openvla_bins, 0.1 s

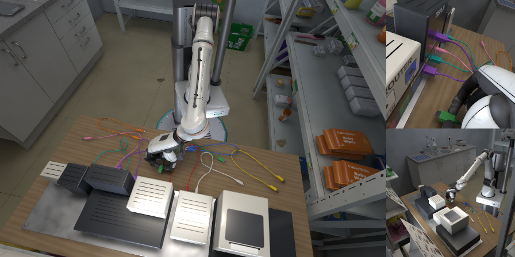R -136 171 825, -4 79 62, -96 -21 20, 2, tips 25 50 155, 26 81 156, 9 64 89, -14 62 79, -31 60 72. Base. Camera 810, 5 -57 -82

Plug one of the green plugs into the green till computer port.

128 128 128 128 128 128 0 127 125 130 127 131 130 128 128 127 128 128 127 128 128 127 128 128 128
